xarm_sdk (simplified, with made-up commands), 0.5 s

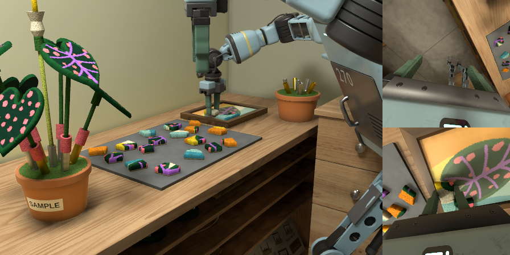R 412 -594 50, 0 0 -100, -69 -72 0, 38. L 512 305 373, -1 -1 -100, 0 -100 1, 110. Base. Camera 553 1019 470, -3 -96 -29, -100 4 -2
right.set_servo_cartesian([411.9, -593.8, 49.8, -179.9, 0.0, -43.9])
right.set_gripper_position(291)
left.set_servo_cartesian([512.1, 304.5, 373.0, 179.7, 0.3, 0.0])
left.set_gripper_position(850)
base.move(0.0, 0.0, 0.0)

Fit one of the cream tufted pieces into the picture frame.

right.set_servo_cartesian([410.6, -587.5, 39.3, -175.3, 0.3, -44.0])
right.set_gripper_position(216)
left.set_servo_cartesian([512.2, 304.6, 372.9, 179.7, 0.3, 0.0])
base.move(0.2, 0.0, 0.0)
